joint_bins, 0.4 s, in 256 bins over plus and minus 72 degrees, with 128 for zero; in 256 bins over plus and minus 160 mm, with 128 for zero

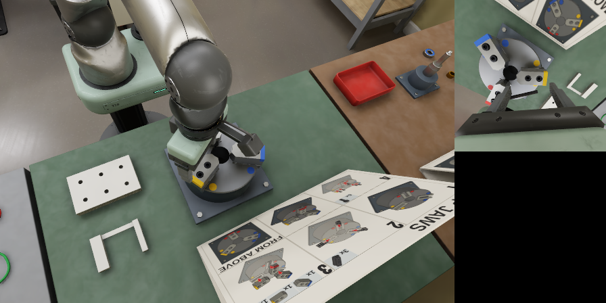R joints -19 13 -9 103 2 65 -27, 493 91 148, 0 0 -100, 59 -81 0, 80. Torso joints 430. Base. Camera 692 3 618, -36 27 -89, 45 89 9

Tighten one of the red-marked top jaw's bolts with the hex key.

125 115 131 145 126 125 130 186 128 128 128 128
